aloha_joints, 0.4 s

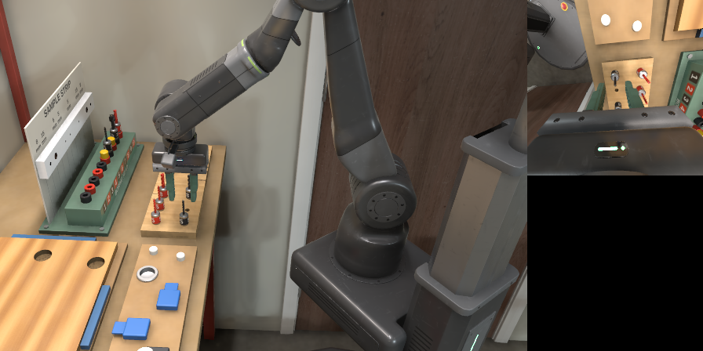R joints -51 29 101 0 50 89, 367 281 952, 0 0 -100, 60 80 0, 36. Torso joints 466. Camera -431 684 1615, 65 -51 -56, -59 -81 5
[-0.898, 0.509, 1.761, -0.002, 0.868, 1.545, 0.33, 0.466]

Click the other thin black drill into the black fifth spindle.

[-0.898, 0.610, 1.798, -0.002, 0.731, 1.546, 0.33, 0.466]
